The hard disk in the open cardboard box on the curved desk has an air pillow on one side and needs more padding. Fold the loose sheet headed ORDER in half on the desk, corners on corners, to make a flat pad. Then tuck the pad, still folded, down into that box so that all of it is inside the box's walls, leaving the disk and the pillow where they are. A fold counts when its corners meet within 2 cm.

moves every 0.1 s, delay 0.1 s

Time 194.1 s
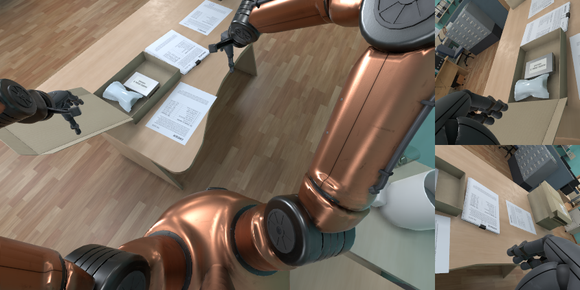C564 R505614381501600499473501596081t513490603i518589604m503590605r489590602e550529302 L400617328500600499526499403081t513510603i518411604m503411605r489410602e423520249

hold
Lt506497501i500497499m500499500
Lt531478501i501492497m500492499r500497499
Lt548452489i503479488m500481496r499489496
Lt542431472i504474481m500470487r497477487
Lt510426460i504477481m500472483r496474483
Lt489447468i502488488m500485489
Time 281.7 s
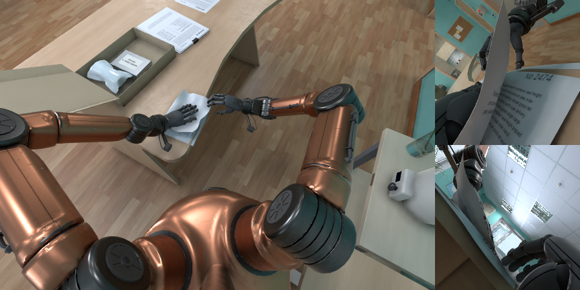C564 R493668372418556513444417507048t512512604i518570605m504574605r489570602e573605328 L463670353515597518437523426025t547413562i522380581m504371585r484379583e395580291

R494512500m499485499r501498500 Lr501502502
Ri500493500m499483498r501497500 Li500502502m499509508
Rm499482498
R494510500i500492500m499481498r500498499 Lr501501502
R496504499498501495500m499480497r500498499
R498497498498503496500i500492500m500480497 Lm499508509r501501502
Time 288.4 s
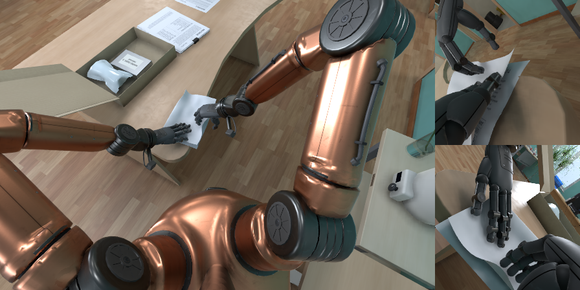C564 R487659346489599503406488532044t512511604i518567605m503568605r490568602e553550322 L455667331505600505427507432026t547413562i523379581m504369583r486378582e395564282

R504508499505497514500 L491503502m499510511
R504508500505498516500 L494503501i499500500
R504509500505498517500 L496503500i499501500m498511511
R503511500505499518500
R502513500505500518500 Lm497512512
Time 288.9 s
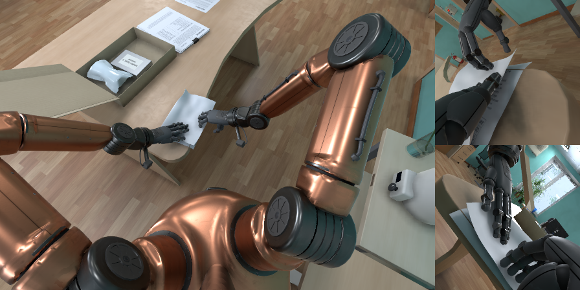C564 R488663346462592511412461525044t512511604i518567605m503569605r490568602e564564326 L453667331505600506427507433026t547413562i523379581m506369583r486378582e393564281

R500514501505500517500 Lm496512512
R498516502505500517500m500496500 Lm496513512r499501500
R496516502504500516500
R494514503504500516500m500495501 Lm496513512
R493510502504500515500 Li501500501m496513512
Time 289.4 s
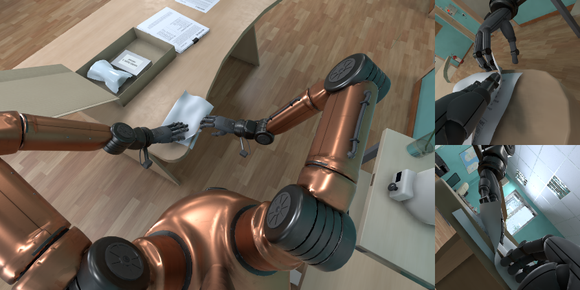C564 R487668346434572519430431520045t512511604i518569605m503568605r490568602e572586328 L453667332505600506427507433025t546412562i522380581m505370584r485379582e393564281

R494507502503500513500i499498500
R495505502502500508500m500501500 Lm496513513
Rm500502500 Lm495513513
Rm500503500 Lm495514513
R497501501 Lt502501500
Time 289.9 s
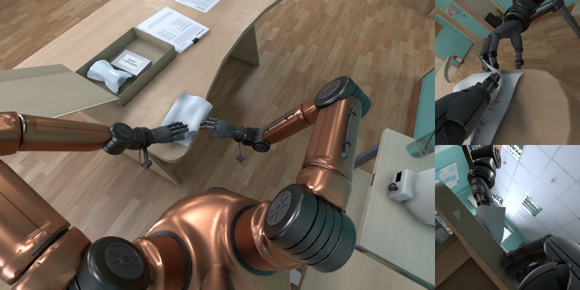C564 R485670347420556523446417516042t512511604i517567605m503565605r490568602e573600328 L452667332505600506427508433025t546412562i522379581m505371585r485379582e393565281

Rm500503501
Rm500503501
Rm500504501
Ri500500501 Li500500499
R501499500
R507497498m500504501
R515492499499500496500i501500500
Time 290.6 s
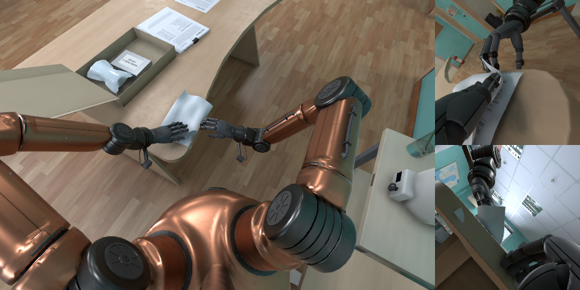C564 R486670347421556523446417516044t512511604i517567606m503568605r490568602e573600328 L453667332505600506427508433025t547413562i523380582m504371586r485379582e393565281

R520486501498501492500m500499500 Lt500500501m495513512
R521483505496501488500i500500499 L498499499497498502500t499499500
R521481509495501486500 L498491499498497501500
R520480511496502486500m500499500 L500484499
R517482509496502487500 L501480499499498500500t501500500m500507506
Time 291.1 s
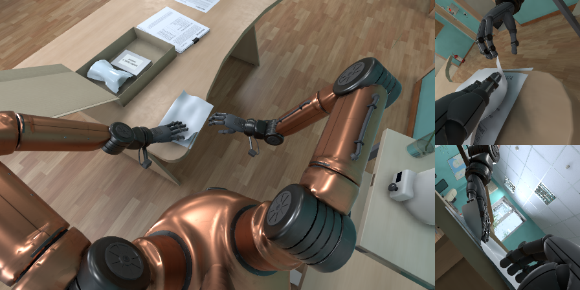C564 R495665347429568521435426520044t512511604i518567605m503569606r490568602e577582325 L452666331505600506427508432023t547413563i523380581m501374589r485379582e393563280

R512488506497501491500 L501479499500498500500m503497498
L501481499500498499500t499500500m504492493
L501486499m503491492
R500500500 L500494500t499500500m502493493
Lm501495495
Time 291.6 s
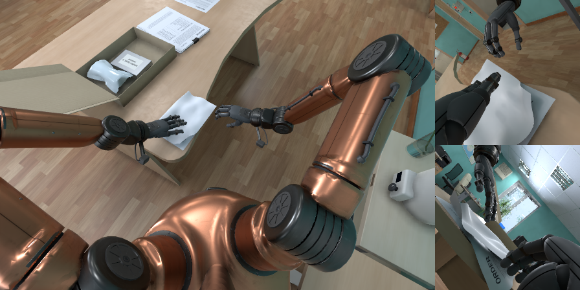C564 R502659351441579519425439524044t512511604i517567605m503568606r490568602e576569322 L453655331506600506430508429022t546413562i523380581m503376591r485379582e395554275

hold
L500500499501500500500
R497497497500500499500 L493503495501503499500
R493494492499500498500 L484507490502508498500
R489491489499500497500 L478512487503511497500
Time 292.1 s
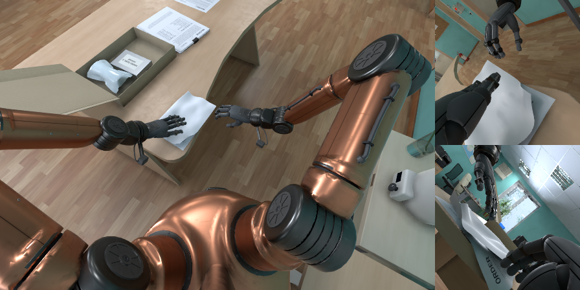C564 R501658350442579519425439524044t512511604i517567605m503568606r490568602e575568322 L452656330507600506429509431025t546413562i523380581m504371586r485379582e393555274

R489490489499500497500 L476516486503511496500
R490491489499500497500 L483519490502508497500
R490490489499500496500 L493521495
R490491490499500496500 L499520499
R490491490499500497500 L500519500
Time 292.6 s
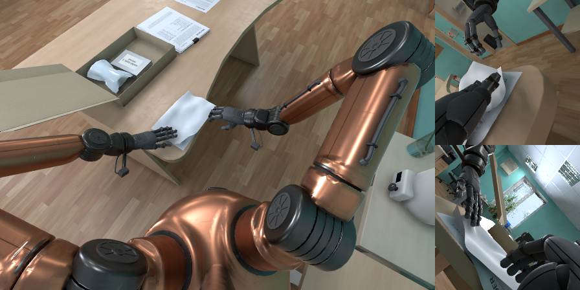C564 R496653344447583517421444526044t512511604i517567605m503568606r490568602e573561320 L443665325513599509419516443025t546413562i523380581m504371586r485379582e381571264

R493494493 L500513500
R497497497 Lr501500501
L506503503500496501500i500501501
L515503507500491500500i500501502m500504505r501501502
L521503509499487500500i499501502m500505505
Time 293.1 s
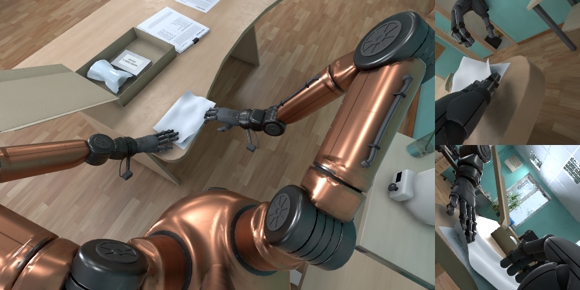C564 R493651342449585516420447526044t512511604i517567605m503568606r490568602e571558319 L444670326513598511421517441027t546413562i523379580m504368582r485377581e380576266

L523503510499486500500m499505506
L523503511499485500500i499502503m499506506r501502502
L524503511499485500500m499506507r501502502e519499529
L523503512499486501500m499507507r501502503e520501529
L523503512499486501500
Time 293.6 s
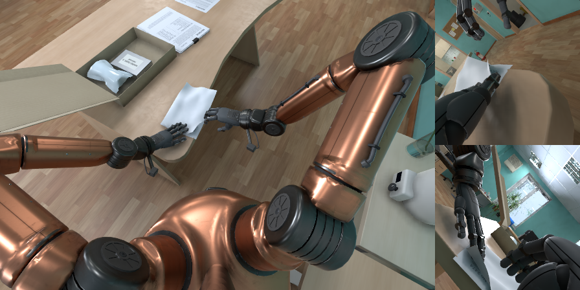C564 R493651342449585516420447526044t512511604i517567605m503568606r490568602e571558319 L456670331513598516439520424026t546413562i522379581m504370583r485378581e386576278

L516503508499490501500i500502502m499507507
hold
Li501501501m500506507r500501501
Lr500501500
hold
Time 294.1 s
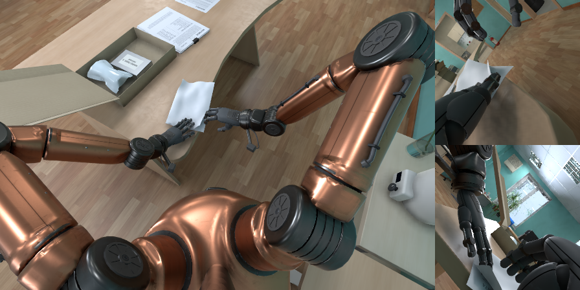C564 R493651342449585516420447526044t512511604i517567605m503568606r490568602e571558319 L462670335511598519449522416025t546413562i522380582m504371585r485379583e391578285

Lm500506507r500501501
L501504499r500501500
R494501503 L503504498i501501500r500501500
R486504507 L506504497r500501499
R485508509500499500500 L508504496r501501499
R489513507500498500500 L509504495i500500499r501501498
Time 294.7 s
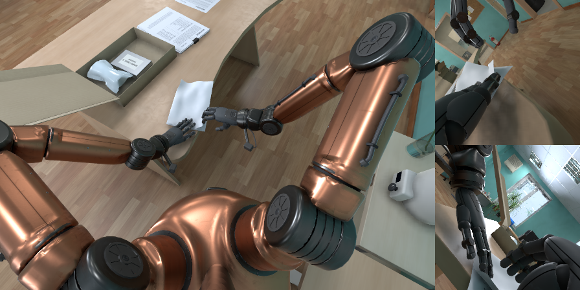C564 R490652343449585516420447526044t512511604i517567605m503568606r490568602e570560321 L463670335510598519450522416025t546413562i523381582m502371585r484379584e392578286

R495517504501498501500 Lm502507507r501500497
R500519501501498503500 L503503497497500501500i500500501r501498494
R503519500501499506500 L501503498i500500501m503507508
R504517499502500508500 Lm504508509r500497498
R505516498503500509500 Lr500500503
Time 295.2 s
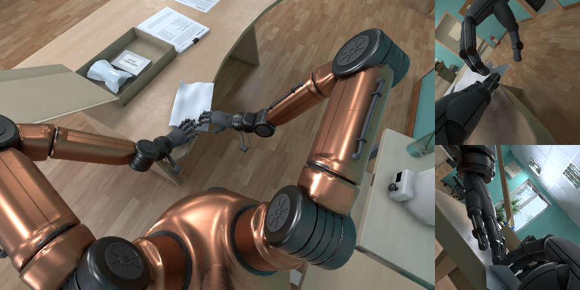C564 R487660345446583515421444523044t512511604i517567605m503568606r490568602e569571326 L466670334510598519450522416025t546413562i523380581m501370584r485378579e393579287

R504515499503500510500 Lm505509509r500502504
R501515500503500511500 Li499500501
R499514500503500511500 Lm505509509r500501502
R497513501503500511500m500497499 Lm504509509
R495511502503500511500 Li499501501m503510510
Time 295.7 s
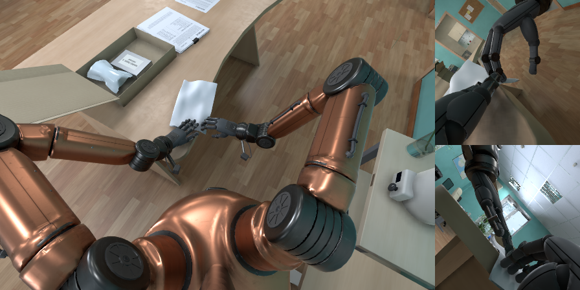C564 R488668344430568520434427519045t512511604i517567605m503570606r490568602e573588328 L466670334510598519450522416026t546413562i523378580m504370584r485378581e393578287

R493507503503500508500 Lm502510510
R494504503502500505500 Lr499500500
R496502502501500503500 Lr500500499
Li499500499m501510510
Ri500501501m500501501 Lm500511510r500501500
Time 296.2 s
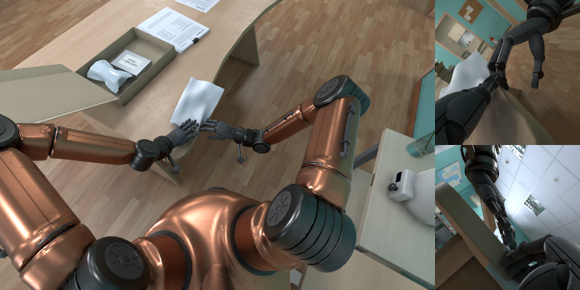C564 R485672345421557522445418515043t512511604i518567605m503567605r490567602e572600328 L466670334511598519450522416025t546413562i523379581m505370585r485377581e393578287

Rr500501499 Lr500501501
Li499500498m500511511
Rm500501500r500501500 Li499500498m500511511r500500501
R500499500 Li499500498m499511511
R506496498 Li500499497
R514492495i500500499 Li500499496
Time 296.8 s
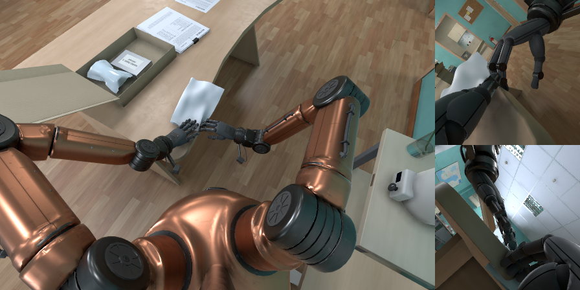C564 R485672345421557522445418515044t512511604i518568606m504567605r490569602e572600328 L466670334511598519450522416025t546413562i522379581m505371585r485378581e393578287

R522488494499501497500 Li500498495
R527484496498501494500r500499500
R529481499497502491500 Li500501502m498512511
R528478503496502488500 L499502499
R525474512495501486500 L498494499m498512512
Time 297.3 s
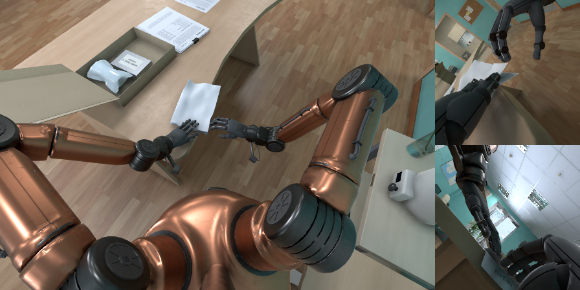C564 R498665343427564523439423519044t512511604i518568605m504568605r490568602e579586324 L466670334511598519450522416026t546413562i522378578m505371585r485378582e393578287

R520472520495501486500 L497486500
R515474522496500488500 L496478502
R511479519497500491500 L496472505498501501500m500502502
R506488512499500495500 L493471513498504501500m500492492
R502496504500500498500 L489473520499506501500m501490490
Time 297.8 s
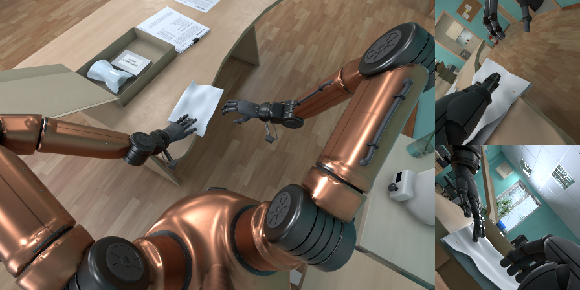C564 R509652352444581518423441525044t512511604i518568605m504568605r490568602e575560318 L465661335510598517449519416019t546413562i522380581m503382596r485378582e395567285

L488478522499506500500
L490483519499505500500
L494490511m500498498
L498496503500501500500m500499499
hold
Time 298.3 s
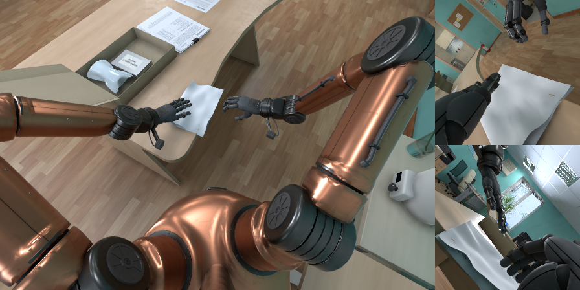C564 R509651353445582518422443525044t512511604i518568605m504568605r490568602e575559317 L460651344510598514442518421024t546413562i522380581m504372586r485378582e398556281

L500500500
hold
hold
L500501500
hold
hold
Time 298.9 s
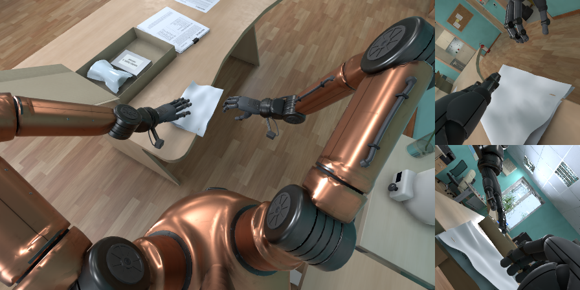C564 R509651353445582518422443525044t512511604i518568605m504568605r490568602e575559317 L460651344511598514441518421025t546413562i522380581m504371586r485378582e398557281

hold
L506500512499502501500
L512501525497503502500
L517501535496504503500
L519501540496504504500
R500499499 L520502541496504504500
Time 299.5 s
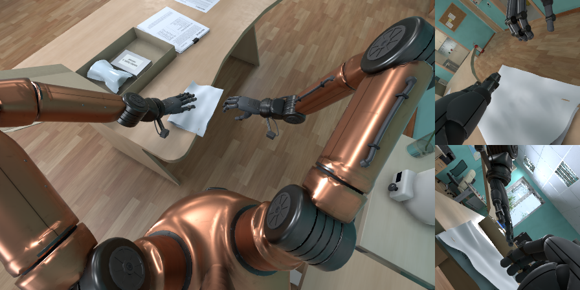C564 R509651353445582518422443525044t512511604i518568605m504568605r490568602e575559317 L464652353508599510438513423025t546413562i522380581m504371586r485378582e407556289

R500499501 L520504539497504503500
R498501508500499501500 L515511529498503502500
R495502515500499502500 L509519517499502502500
R493502519501499502500 L504524509
R493501520501498502500 L502524504500500500500
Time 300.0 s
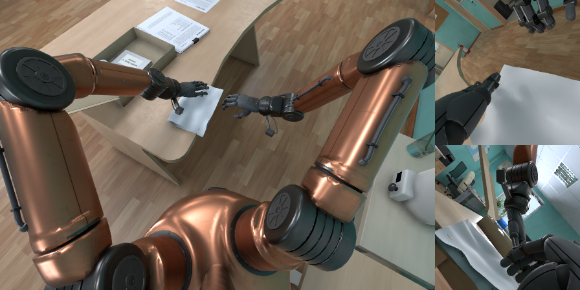C564 R508652357444581517423441525044t512511604i518568605m504568605r490568602e574561319 L472657371503600504432505427025t546413562i522380581m504371586r485378582e425561302

R494501520501498502500 L501523502
R495502518501499502500 L501520502
R497501511 L501512501
L500504498
L498503492m500503503
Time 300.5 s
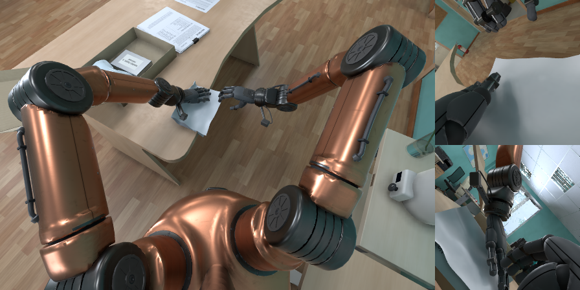C564 R505652366441579517424439522044t512511604i518568605m504568605r490568602e571566323 L473667373504600505432506427026t546413562i522379581m504369583r485378581e425570306

L496502486m500504504
L494502482i501501502m500504505r500501501
L494502481m500505506
L494502481m500505507r500502501
L494502483i501501501m501506507
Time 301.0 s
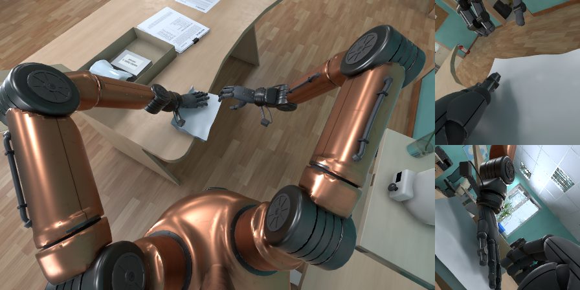C564 R505652366441579517424439522044t512511604i518568605m504568605r490568602e571566323 L471668366504600505432507427027t546413562i522378580m503369582r485378581e420568303

L496502489m501506507
Li501500500m501505506
Lm501506507r500501501
Li500500499
Li500500499r500501502
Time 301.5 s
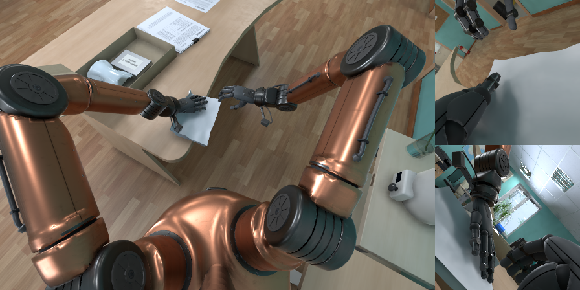C564 R505652366441579517424439522044t512511604i518568605m504568605r490568602e571566323 L470667362504600505432507427026t546413562i523379581m503369583r485379582e417567301

hold
Li500500498
Li500500498r500500501
Li500500497m502507507
Li500499496
Li500499495m502508508r499499499
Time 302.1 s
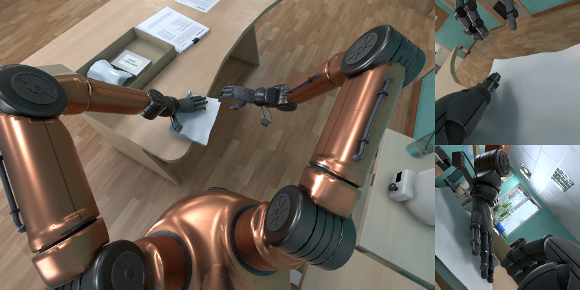C564 R505652366441579517424439522044t512511604i518568605m504568605r490568602e571566323 L470667362504600505432507427026t546413562i523379581m503370584r485378582e417567301

Li500501501m501509509r499499498
Li500501503r499499498
Lr500499498
Li500502503m501509509r500499498
Li500500501r500499498
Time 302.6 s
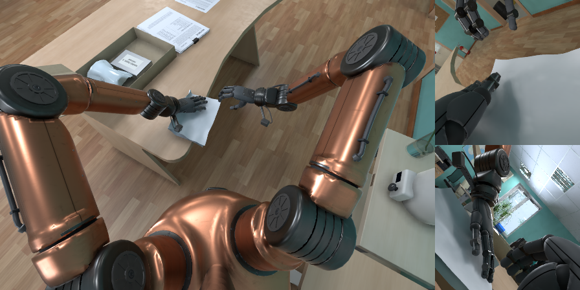C564 R505652366441579517424439522044t512511604i518568605m504568605r490568602e571566323 L470667362504600506432507427025t546413562i523380581m504370584r485379583e417567301

Lm501509510r500499497
Lm502510510r500499497
Lr500499497
Lr500499496
Lr500497494
hold
Lm501510510r500500501
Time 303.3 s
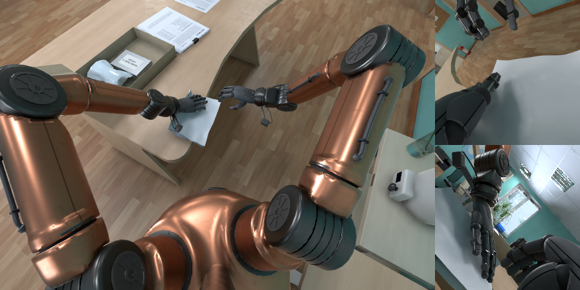C564 R505652366441579517424439522044t512511604i518568605m504568605r490568602e571566323 L470667362505600506432507427025t546413562i523380582m504371585r485378579e416567301

Lr500500501
R496508504501499503500 L498503498498502501500r500501503
R492518508502498507500 L497503499498504501500r500501502
R489526510502498510500 L496504501498505502500
R489528510503498511500 L496504501498506502500
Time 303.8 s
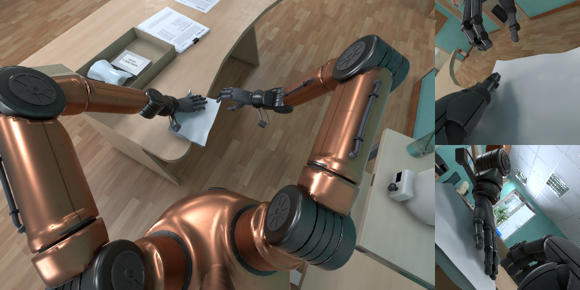C564 R503657369435574517428433519044t512511604i518568605m504568605r490568602e570572326 L469667363505600506430507429025t546413562i523380582m504371585r485377581e416568301

R492525507503498511500 L496504500498506501500
R495520504503499511500 L496504500498506501500m500510510
R497516501503500511500 L497504500
R497515501503501511500
R495514502502501511500
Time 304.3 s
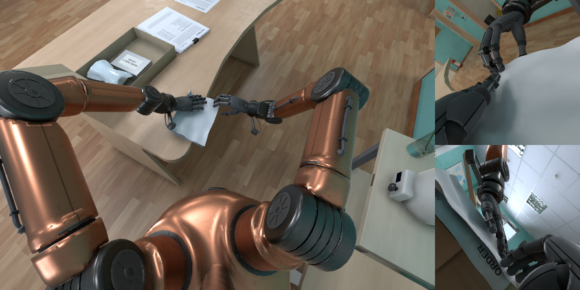C564 R499669371421558519444419514044t512511604i518568605m504568605r490568602e569595330 L468667364505600506424508435025t546413562i523380582m504371585r485378582e414570301

R493512502502500511500 Lm500510510
R492508503503500510500
R493506503503500509500
R493504502502500507500i500498501
R494502502501500505500
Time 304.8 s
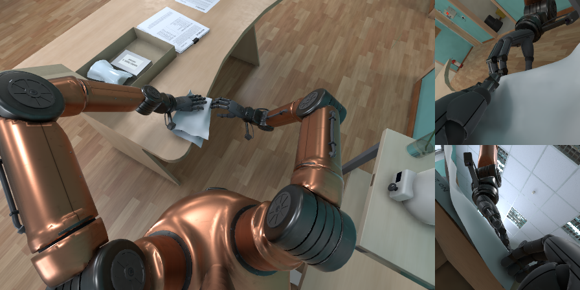C564 R495673373411541522460409510044t512511604i518568605m504568605r490568602e566612329 L468667364505600506424508435025t546413562i523379582m504371585r485378582e414570301

R497500502501500503500i500499500
Lm499510510
R499500500
hold
hold
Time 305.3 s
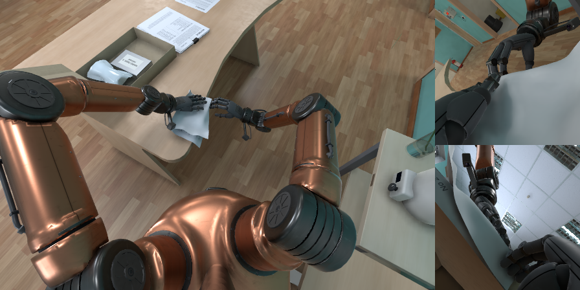C564 R493673373410537522464407509044t512511604i518567605m504568605r490568602e564616329 L468667364505600506424508435025t546413562i523379582m504371586r485378582e414570301

hold
Lm500510509
R499500501
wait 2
Rm499500500 Lm500511510
R503498499499500499500
R510495497499500496500
R518492495498501493500 Lm500512511
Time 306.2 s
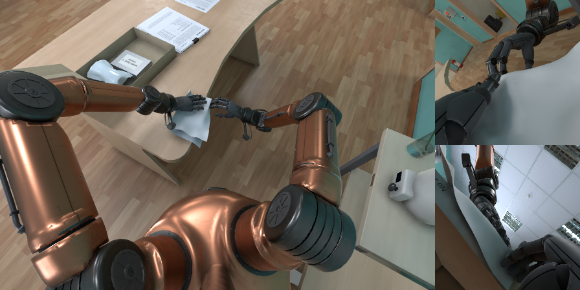C564 R494673373410539522463408509044t512511604i518567605m503568605r490568602e565615329 L468667364505600506424508435025t546413562i523379582m504371585r485378582e414570301

R523489494498501492500m501500500
R525486497497501490500e519465496 L497503499497501502500
R527482501496501487500e517457495 L492503501497502502500
R527479505496502485500 L489501502
R525477510496503484500 L488495502499500501500m498512512
